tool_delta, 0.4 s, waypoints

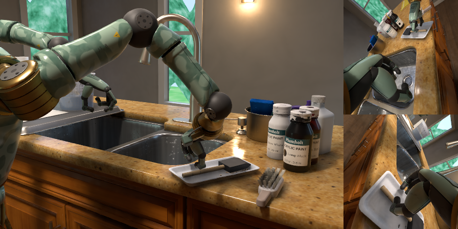R 54 284 756, 11 98 17, -46 -10 88, 12, tips 14 22 91, 14 56 92, 5 37 62. L -199 185 895, 0 100 0, -99 0 -11, 15, tips 14 -20 90, 14 -59 91, 5 -36 62. Camera 313, 0 21 98, 100 0 0

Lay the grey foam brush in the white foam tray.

R516503428500500500501t500500500i501500500m500500500 L500501500t500500500i499500500m500499499
